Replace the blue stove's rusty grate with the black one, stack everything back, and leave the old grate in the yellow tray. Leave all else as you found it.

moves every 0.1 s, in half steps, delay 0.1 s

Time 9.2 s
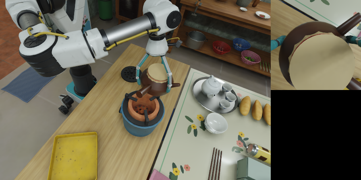C552 R535631366518597482455492411137t500427699i565539700m435539700e446576337

R572544614501458498500
R569562606501458498500
R561582596501458498500
R552596585499458497500
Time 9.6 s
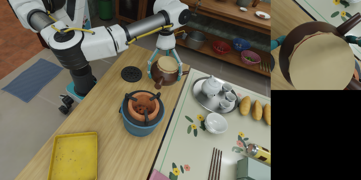C552 R548638385521597487477492403137t500427699i565539700m435539700e458579347

R543612572498458499500
R535620557499460497500
R528630544500462500500
R520634532501466498500
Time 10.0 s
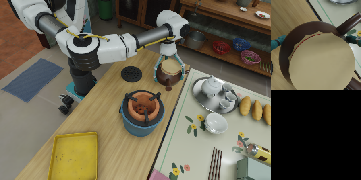C552 R557656398524597492500491400137t500427699i565539700m435539700e465588354

R511630523501470498500
R506622516501476498500
R502600510500482500500
R500580504
